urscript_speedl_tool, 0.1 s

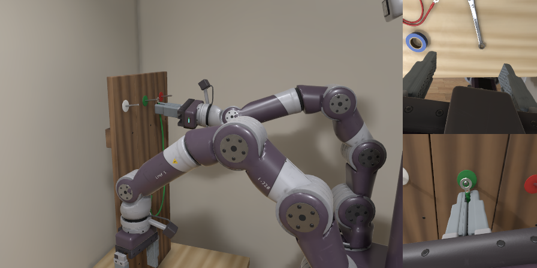R -122 148 947, -95 -9 28, 30 -24 92, 5. L -149 507 675, 0 100 0, 50 0 87, 94. Camera 1488, 0 23 97, 100 0 0

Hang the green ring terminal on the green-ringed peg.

speedl(in_tool([-0.012, -0.004, 0.043, 0.00, 0.00, 0.00]), a=5) # right
rq_move(255) # right
speedl(in_tool([0.000, 0.000, 0.000, 0.00, 0.00, 0.00]), a=5) # left
rq_move(0) # left
